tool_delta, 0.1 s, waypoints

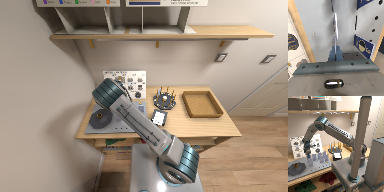R -230 714 490, 0 100 0, 3 0 -100, 2. Base. Head -1 49. Camera 812, 0 75 66, 100 0 0

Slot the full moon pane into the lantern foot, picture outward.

R510500420500500500498 B500500501 E500495
